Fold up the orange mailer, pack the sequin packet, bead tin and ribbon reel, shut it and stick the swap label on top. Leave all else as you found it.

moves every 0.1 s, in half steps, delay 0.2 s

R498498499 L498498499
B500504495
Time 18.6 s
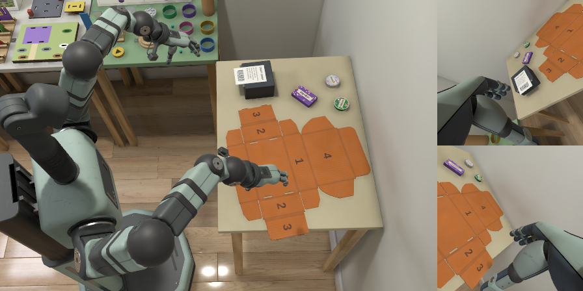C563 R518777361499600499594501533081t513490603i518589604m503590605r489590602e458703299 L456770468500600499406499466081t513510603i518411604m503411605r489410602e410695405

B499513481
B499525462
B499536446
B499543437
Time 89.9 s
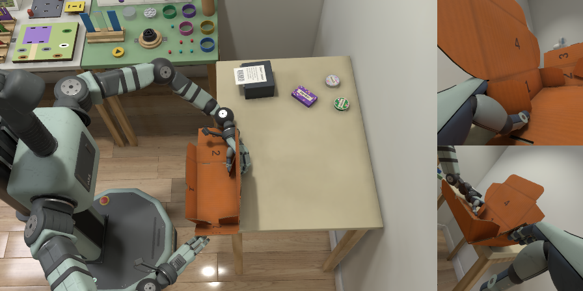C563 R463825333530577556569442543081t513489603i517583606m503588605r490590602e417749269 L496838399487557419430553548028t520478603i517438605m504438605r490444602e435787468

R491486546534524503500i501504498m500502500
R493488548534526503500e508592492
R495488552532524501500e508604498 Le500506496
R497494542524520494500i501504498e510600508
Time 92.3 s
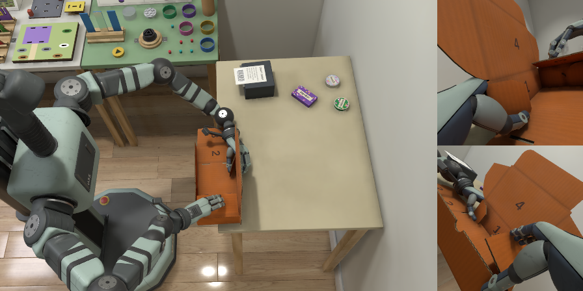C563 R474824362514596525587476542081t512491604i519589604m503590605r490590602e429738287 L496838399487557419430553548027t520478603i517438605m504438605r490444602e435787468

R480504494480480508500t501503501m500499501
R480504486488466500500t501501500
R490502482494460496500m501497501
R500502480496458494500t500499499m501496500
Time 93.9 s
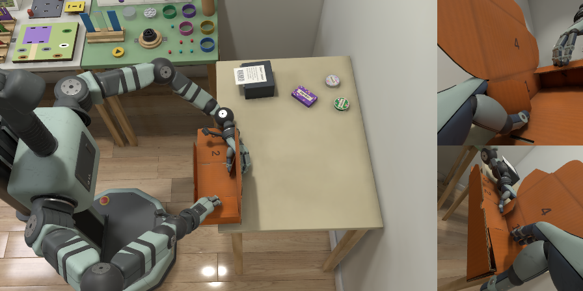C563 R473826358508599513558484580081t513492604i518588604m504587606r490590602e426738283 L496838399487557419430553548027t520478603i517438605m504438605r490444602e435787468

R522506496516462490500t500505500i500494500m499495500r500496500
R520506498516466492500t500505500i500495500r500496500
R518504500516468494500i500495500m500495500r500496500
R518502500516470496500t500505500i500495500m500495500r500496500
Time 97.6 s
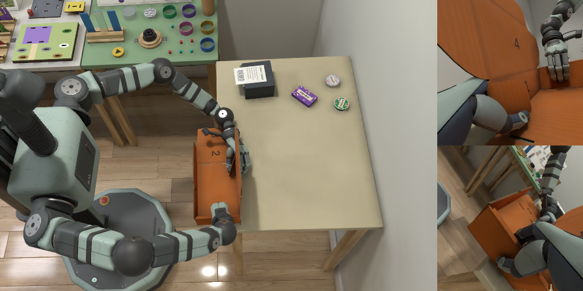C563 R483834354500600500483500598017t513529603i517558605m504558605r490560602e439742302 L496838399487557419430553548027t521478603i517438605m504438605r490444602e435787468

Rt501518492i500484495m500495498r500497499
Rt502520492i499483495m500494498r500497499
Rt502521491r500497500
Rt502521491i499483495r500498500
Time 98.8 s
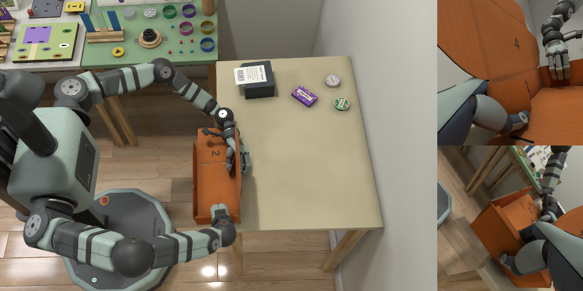C563 R482834353500600500483500599004t513534602i518551604m503550603r490551601e439742302 L496838399487557419430553548028t521478603i517438605m504438605r490444602e435787468

Rt504528484i498481492
Rt503528483r500499500
Rm500495498r500499500
hold
hold
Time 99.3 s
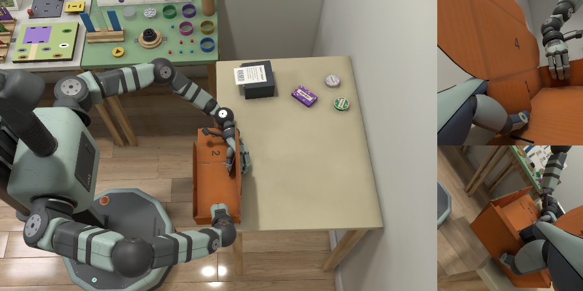C563 R482834353500600500483500599003t514534602i518550605m504550604r490549601e439742302 L496838399487557419430553548028t521478603i517438605m504438605r490444602e435787468

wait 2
R500498502 L496498500t495505501i500501500
L496486500500498502500t499501500i500501500
Ri498480491r500498500 L498482502494488514500t501500500i500499500r500499500
R496498500t502521489i498484493m500497499r500499500 L500482504487476528500t502499500i500498500m500499500
R496500498t501518491i498486494m500498499 L498486508485470536500t501500500m500498500r500498500
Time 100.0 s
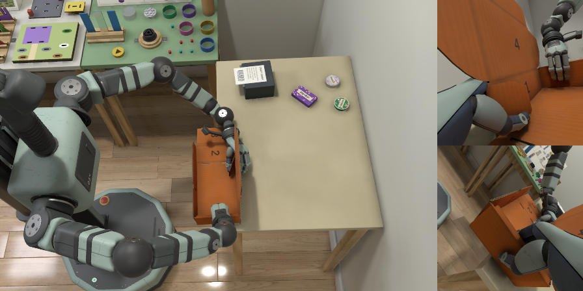C563 R483834353500600500483500598003t514535602i518551605m504550604r489550601e439742302 L496837399487557419428551547030t519481604i517439605m504438605r490444602e435784470

Rt502521489i498484493m500497499r501498500 L498486508485468540500i500498500m500498500r500498500
Rt502518491i500486494m500497499 L498490508485470540500t500503500i500496500m500495500r500496500
L498490508485470538500t500504500m500496500
Ri498485494 L496492508485470538500
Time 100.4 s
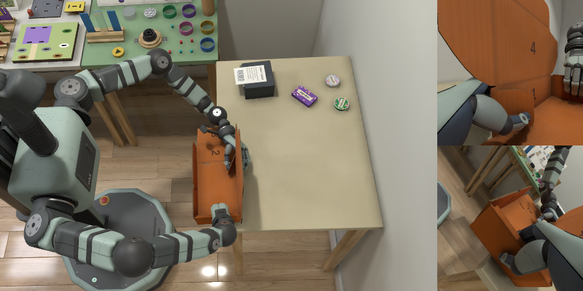C563 R483834353500600500483500598004t514535602i518551605m504551604r490549601e439742302 L496834400492543410407530523033t520481604i517436605m503436605r490441602e432780476

L498490506485470538500t501502500
L514492502487474532500t501500500
L528494503490480524500
L514496510494490514500t500498500
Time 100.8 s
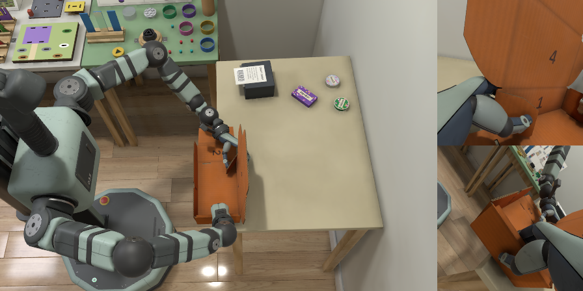C563 R483834353500600500483500598004t514535602i516551605m504551604r490549601e439742302 L497832401502533406400506500040t521485604i517433605m503433605r490439602e429777480

L491498528
L479498556
Rt501518492r500498499 L483498578
Rm500498499 L486500594t499501500r500499500e459502539
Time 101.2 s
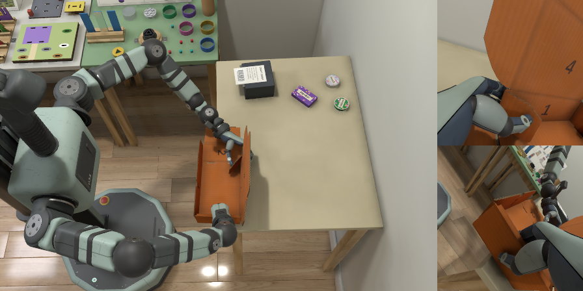C563 R483834353500600500483500598004t514535602i516552605m504550604r490548601e439742302 L499831405504530405400499496038t521484604i517433605m503433605r490439602e426776483

L484496596502500500500t496503500r500495500
Rt501519491i501483494m500496499 L467476579512500500500t494504501i501500500r500494500
Rt502521489i501482493 L447452551520500500500t494504501
Rt501520491i500483494 L435438537524500500500
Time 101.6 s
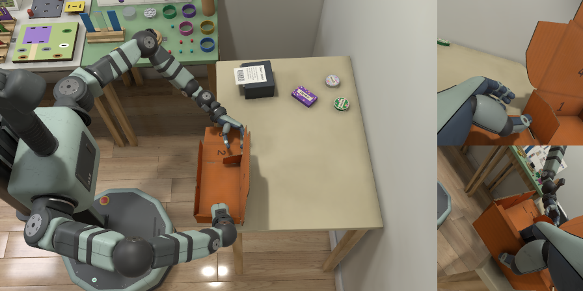C563 R483834353500600500483500598004t514535603i516552605m503550604r490548601e439742302 L495831424504532405400499495040t519485604i517433605m503433605r490436602e417773492

Rt501521490i498482493 L435442531522500500500t497501500
Rt501524487i497480491m500496498 L458464517516500500500
Rt501523488i499481492 L482486506
Rt501522489i498483493m500497499
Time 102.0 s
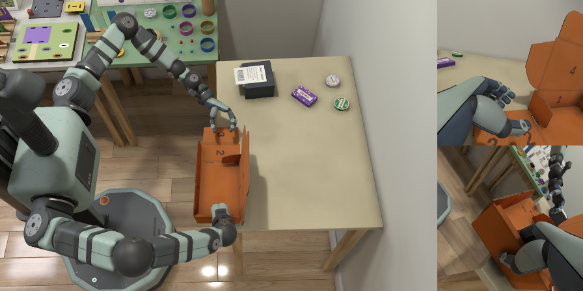C563 R483834353500600500483500598004t514534603i517551606m503550604r490548601e439743302 L483820432505545411400500495043t513488605i518433605m503433605r490433602e401763501

Rt499521489
R500500498t502525486i497483492m501495498r500496498 L500498498
R508500498500502500500t503528484i497481491m501494498r500495498
R518500498500506500500t503530482i496480490m501493497
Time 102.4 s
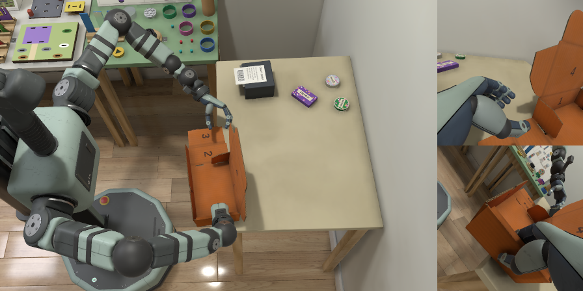C563 R483834353500600500482500598004t514534603i521550605m503551604r490550601e439742302 L482820432504547412400500495043t513488605i518433605m503433605r490433602e400763501

R524500498500506500500t502527485i496482491m500495498r500496498
R526500498500506500500t504529483i501480491m500493498r501495498
R524500498500506500500t503523488i500483492m500496498r501498499 L498498498
R522500498500506500500i497482492
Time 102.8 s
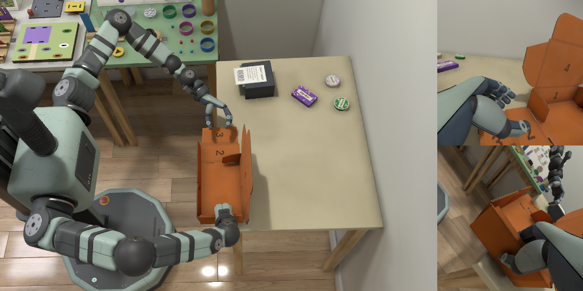C563 R487834353500600500486500599003t514534603i520550605m504550604r490549601e441745303 L482820432504547412400500495043t513488605i518433605m503433605r490433602e400763501

R524500498500506500500t503526485i498481491m500495497r500497499
R524500496500506500500t502525486m500495498
R514500496t501522489i495484493m500496499r500497499
R504498498500502500500t504524487m500495498r500496498
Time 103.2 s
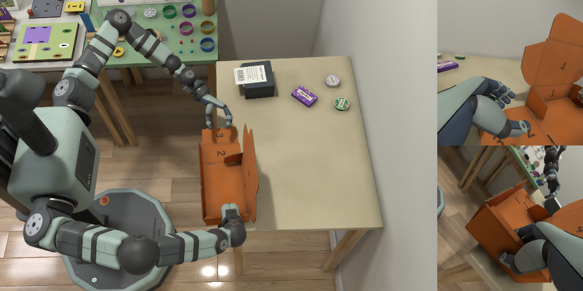C563 R492834353500600500490500599004t514534603i518550605m504551604r490551601e442747304 L482820432504547412400500495043t513488605i518433605m503433605r490433602e401763501

Rt504523488r500497499
Rt502520491i500484494m500497499r500498499
hold
hold
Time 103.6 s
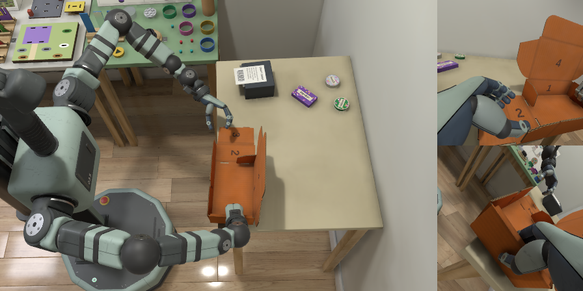C563 R493834353500600500491500600004t513534603i517551606m504551605r490549601e442748304 L482820432504547412400500495043t513488605i518433605m503433605r490433602e400763501

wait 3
R496500498500498498500 L485472468522500502500t500496500i500504500m500504500r500503500
R494500498500496498500 L471448435546500501500i500502500m500501500r500504500
R494498498500494500500t502522489i499483493m500496499 L466444415558502493500t501484497i500509499m500505499e522424474
R494500498500492500500t502520490r500499500 L468464411558504487500t500498500i500502500m500502500e549420455
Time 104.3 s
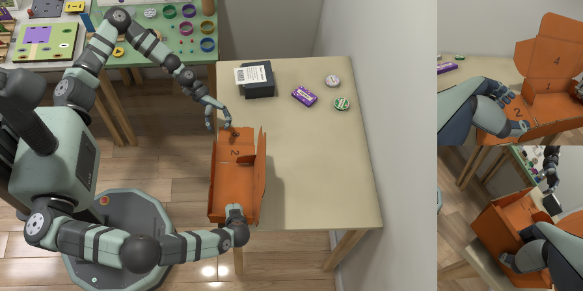C563 R493834353500600500490500599004t513534603i517551606m504551605r490549601e442747304 L480815426504559420400500495038t513486605i518435605m503435605r490435602e400757500

R496500500500492500500i500483493m500496498 L474482408554506479500t500491498i500506499m500504499e571418433
R496500500500494500500i501484493 L476492404552510473500t499506501i500498500m500501500e586416408
R496500500500494500500 L476498402551512471500e592414378
R496498500500494500500t502521489i501483493 L478498400551510471500t500506501m500499501e589412342
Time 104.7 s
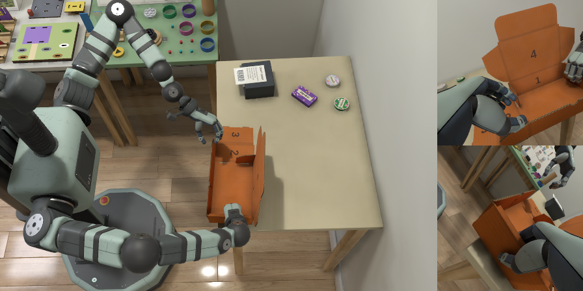C563 R493834353500600500485500599004t513534603i516551605m503550605r490548601e442748305 L475811409511585449401515502026t513478603i518440605m504438605r490437602e413740487

Rt502519490i502484494 L478498400553510471500e583430315
R496498498500498500500 L478500400549510473500e568458303
Rt501522488i499480491r500499500 L484502398538508479500e546476307
Rt501525486i498478490m500495498 L492504398524506486500
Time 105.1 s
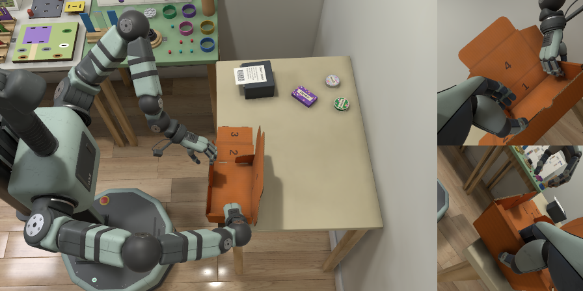C563 R492834353500600500482500598004t515535603i518552606m503550604r490548601e443748306 L471812390527594481407531518034t513484604i518438605m503437605r490437602e429726452

Rt501524487i499479491 L498506398512502492500
Rt501519491i500483493m501497499 L504506400
L506506400
Ri502484494 L508504406
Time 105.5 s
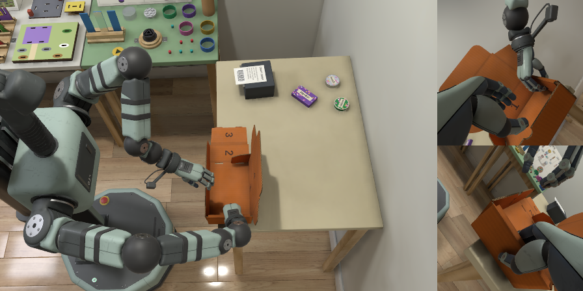C563 R492834353500600500482500598004t513535603i515551605m503550605r489549601e443748306 L472813369533594491409535524034t513484604i518438605m503437605r490437602e431726421

Ri499483493 L503502440
Rt501523488i498481492m500496498r501498500
Rt501521489i499482492
Rt501519491i501484494m500497499 L498500506
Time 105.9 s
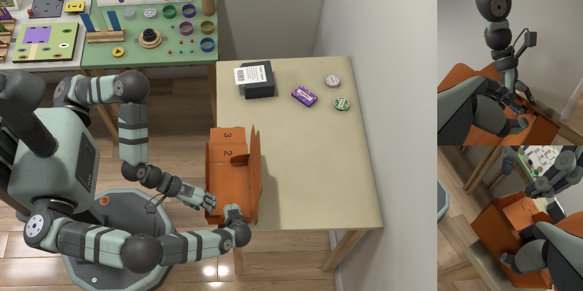C563 R492834353500600500482500598004t513535603i515551605m504551605r490549601e443748306 L473813356533594491409534524034t513484604i518438605m503437605r490437602e430729410

Rm500497499
Rr500497499
hold
R498500502 L496498504
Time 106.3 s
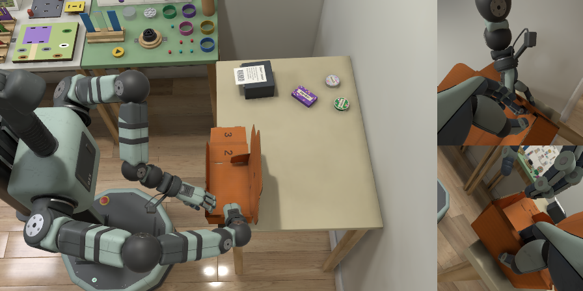C563 R492834353500600500482500598004t513534603i516551605m504551605r490549602e443748306 L473814356533594491409535524034t513484604i518438605m503437605r490437602e430729410

hold
R498498504
hold
hold
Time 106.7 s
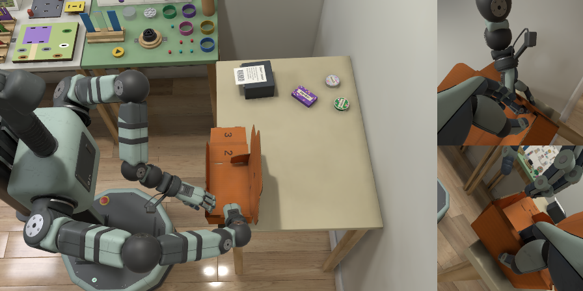C563 R492834353500600500482500598004t513534603i516551605m504551605r490548602e443748306 L473814356533594491409535524034t513484604i518438605m503437605r490437602e430729410

R498498502500498500500 L498516496
R498498502500496500500 L496534492e514530484
R498500500500494500500 L494538490e518538486
R498500500500494498500 L496528492500502500500e518534494
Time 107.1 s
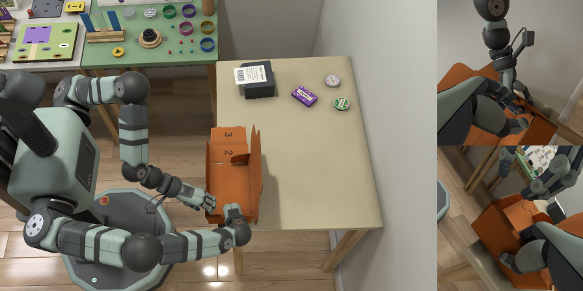C563 R492834353499600500481500598004t513534603i516551605m504550605r490548602e443748306 L473817355533594491409535524034t513484604i518438605m503437605r490437602e431731408

L496522494e516530498
Rt501522488i501481492m500496498r500497499 L498516496500500500500e514526500
Rt501520490i501483493m500497499 L504510498e512518504
Rt501522489i499481492m500496499 L512502502
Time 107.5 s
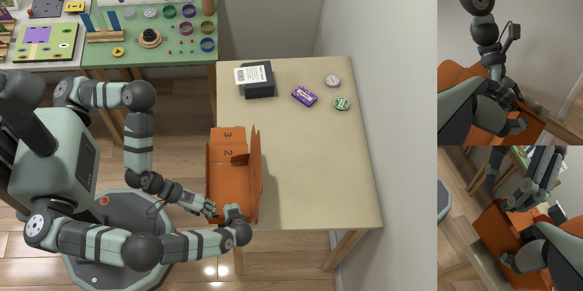C563 R492834353500600500478500598004t514534603i518551606m504550604r490548601e443748306 L472822354533594491409534525034t513484604i518438605m503437605r490437602e434737407

Rt500526486i495481491m500496499r500496498 L518500504
Rt500520490i496485493m500498499r500496498 L516500502
L510500502
Rt500524487i495483492m500497498
